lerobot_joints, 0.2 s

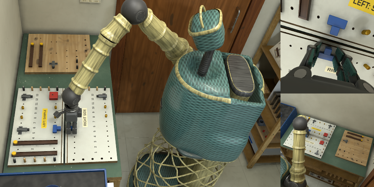R joints 142 -14 28 105 -12 -36 32, 647 121 40, 0 0 -100, 14 -99 0, 47. Torso joints 579. Base. Camera 479 1203 1472, -9 -69 -72, -99 -1 14
{"j1.pos": 141.6, "j2.pos": -14.2, "j3.pos": 28.4, "j4.pos": 104.5, "j5.pos": -12.1, "j6.pos": -36.2, "j7.pos": 32.4, "grip.pos": 42, "t1.pos": 578.8, "forward.pos": 0.0, "left.pos": 0.0, "turn_left.pos": 0.0}

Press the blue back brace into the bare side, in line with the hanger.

{"j1.pos": 141.8, "j2.pos": -14.4, "j3.pos": 28.3, "j4.pos": 104.6, "j5.pos": -12.2, "j6.pos": -36.0, "j7.pos": 32.5, "grip.pos": 52, "t1.pos": 579.0, "forward.pos": 0.0, "left.pos": 0.0, "turn_left.pos": 0.0}
